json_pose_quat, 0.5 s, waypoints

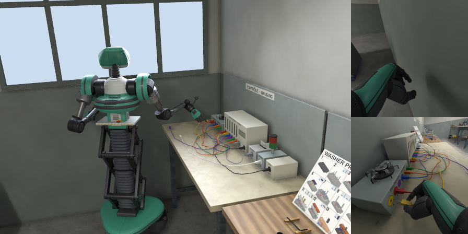R 396 -613 57, 21 -65 -73, -96 -29 -1, 2, tips 16 35 124, 16 57 125, 7 45 63, -10 43 56, -22 41 51. L 282 364 100, 57 15 -81, 27 -96 2, 13, tips 15 -27 125, 15 -66 125, 6 -43 74, -10 -40 66, -22 -39 60. Base. Camera -2000 -735 850, 94 15 -30, 14 -99 -5
{"right": {"position": [0.396, -0.613, 0.057], "rotation": [0.213, 0.748, -0.554, 0.296], "gripper": 0.002, "thumb": [0.016, 0.035, 0.124], "index": [0.016, 0.057, 0.125], "middle": [0.007, 0.045, 0.063], "ring": [-0.010, 0.043, 0.056], "little": [-0.022, 0.041, 0.051]}, "left": {"position": [0.282, 0.364, 0.100], "rotation": [0.034, -0.941, -0.132, -0.310], "gripper": 0.013, "thumb": [0.015, -0.027, 0.125], "index": [0.015, -0.066, 0.125], "middle": [0.006, -0.043, 0.074], "ring": [-0.010, -0.040, 0.066], "little": [-0.022, -0.039, 0.060]}, "base": [0.000, 0.000, 0.000]}

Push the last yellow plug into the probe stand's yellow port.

{"right": {"position": [0.398, -0.620, 0.057], "rotation": [0.186, 0.776, -0.539, 0.269], "gripper": 0.000, "thumb": [0.019, 0.058, 0.115], "index": [0.021, 0.033, 0.114], "ring": [-0.011, 0.043, 0.056], "little": [-0.021, 0.041, 0.052]}, "left": {"thumb": [0.015, -0.027, 0.124], "ring": [-0.010, -0.040, 0.065], "little": [-0.021, -0.039, 0.059]}}
